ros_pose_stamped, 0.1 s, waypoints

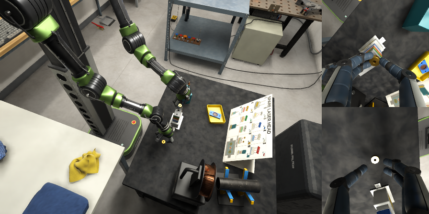R 573 -185 62, -3 0 -100, -96 26 3, 36, tips 0 -27 146, 12 26 146, -12 26 146. L 602 31 164, -4 -3 -100, 71 70 -5, 13, tips 0 16 144, 12 -13 145, -12 -15 145. Base. Camera 663 -604 1054, -16 53 -83, 94 34 4
right_pose: {position: {x: 0.5727, y: -0.1845, z: 0.0621}, orientation: {x: 0.607, y: -0.794, z: -0.012, w: 0.012}}
right_gripper: {position: 0.0358}
right_thumb: {thumb_x: 0.0000, thumb_y: -0.0271, thumb_z: 0.1456}
right_index: {index_x: 0.0115, index_y: 0.0257, index_z: 0.1463}
right_middle: {middle_x: -0.0115, middle_y: 0.0258, middle_z: 0.1464}
left_pose: {position: {x: 0.6021, y: 0.0306, z: 0.1638}, orientation: {x: -0.387, y: -0.922, z: 0.020, w: 0.012}}
left_gripper: {position: 0.0131}
left_thumb: {thumb_x: 0.0000, thumb_y: 0.0161, thumb_z: 0.1437}
left_index: {index_x: 0.0115, index_y: -0.0127, index_z: 0.1450}
left_middle: {middle_x: -0.0115, middle_y: -0.0155, middle_z: 0.1451}
base: {forward: 0.0000, left: 0.0000, turn_left: 0.000}

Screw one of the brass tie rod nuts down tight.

right_pose: {position: {x: 0.5730, y: -0.1847, z: 0.0623}, orientation: {x: 0.607, y: -0.794, z: -0.012, w: 0.012}}
right_gripper: {position: 0.0360}
right_thumb: {thumb_x: 0.0000, thumb_y: -0.0274, thumb_z: 0.1457}
right_index: {index_x: 0.0115, index_y: 0.0256, index_z: 0.1464}
right_middle: {middle_x: -0.0115, middle_y: 0.0261, middle_z: 0.1465}
left_pose: {position: {x: 0.6028, y: 0.0293, z: 0.1639}, orientation: {x: -0.702, y: -0.712, z: 0.009, w: 0.012}}
left_gripper: {position: 0.0004}
left_thumb: {thumb_x: 0.0000, thumb_y: -0.0075, thumb_z: 0.1320}
left_index: {index_x: 0.0115, index_y: 0.0032, index_z: 0.1382}
left_middle: {middle_x: -0.0115, middle_y: 0.0032, middle_z: 0.1372}
base: {forward: -0.0001, left: -0.0002, turn_left: -0.001}
